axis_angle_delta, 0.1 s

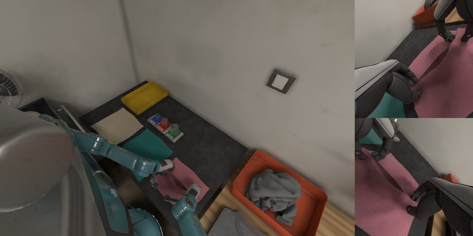R 426 -88 14, 1 0 -100, 94 34 1, 14, tips 16 36 122, 21 62 124, 4 69 124. L 390 86 14, 1 0 -100, -100 -7 -1, 19, tips 16 -33 122, 21 -67 125, 4 -66 124. Base. Camera 227 -239 903, 37 53 -76, 83 -56 1

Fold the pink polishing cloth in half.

right position: -0.2 -0.1 -0.3; rotation: -0.30 0.94 -0.14 0.6; gripper: 1.0; thumb: 0.0 0.1 0.0; index: 0.0 -0.2 0.0; middle: 0.0 -0.5 0.0
left position: -0.1 0.1 -0.4; rotation: 0.33 0.94 -0.04 0.5; gripper: 1.3; thumb: 0.0 -0.2 0.0; index: 0.0 0.5 0.0; middle: 0.0 0.2 0.0
base: 0.0 0.0 0.0
